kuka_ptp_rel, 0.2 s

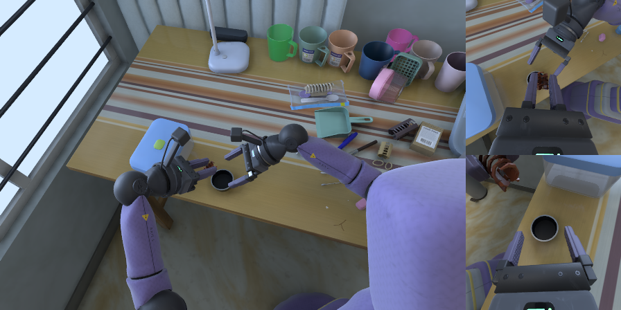R joints 57 16 -39 76 -107 62 -40, 494 31 63, 28 77 -57, 94 -34 0, 68. L joints 67 32 -30 75 -85 84 -52, 485 88 148, 16 -81 -56, -98 -19 0, 19. Torso joints 234. Camera 154 138 733, 48 -17 -86, -46 -88 -9

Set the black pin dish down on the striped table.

R: PTP_REL {A1 -0.33, A2 -1.66, A3 -0.61, A4 -3.19, A5 -0.17, A6 -1.70, A7 -2.24}
L: GRIP(12.3)
